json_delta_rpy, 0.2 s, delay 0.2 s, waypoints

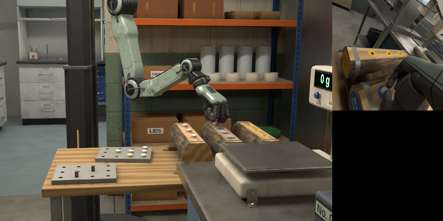R 499 -347 921, 1 -1 -100, 72 -70 1, 0, tips 22 42 128, 24 69 130, 8 53 90, -13 48 80. Base. Camera 294 -2102 1302, 0 98 -18, 100 0 1

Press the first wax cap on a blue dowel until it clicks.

{"arm": {"position": {"x": -1.4, "y": 0.4, "z": -18.7}, "rotation": {"roll": 0.2, "pitch": 0.6, "yaw": 0.0}, "thumb": {"thumb_x": 0.1, "thumb_y": 1.4, "thumb_z": 0.8}, "index": {"index_x": 0.0, "index_y": 0.0, "index_z": 1.0}, "middle": {"middle_x": 0.0, "middle_y": -0.1, "middle_z": -0.5}, "ring": {"ring_x": 0.0, "ring_y": 0.1, "ring_z": -0.5}}, "base": {"forward": -0.5, "left": 0.0, "turn_left": 0.0}}
